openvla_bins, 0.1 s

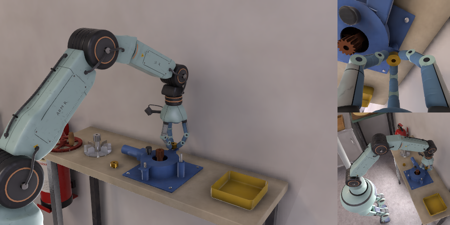R 16 110 1328, 0 95 32, 67 -23 70, 22, tips 0 -19 146, 16 9 146, -16 9 146. Base. Camera 606, 0 -95 -32

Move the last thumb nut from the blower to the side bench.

128 128 128 128 88 114 12 128 128 128 128 128 128 128 128 128 128 128 128
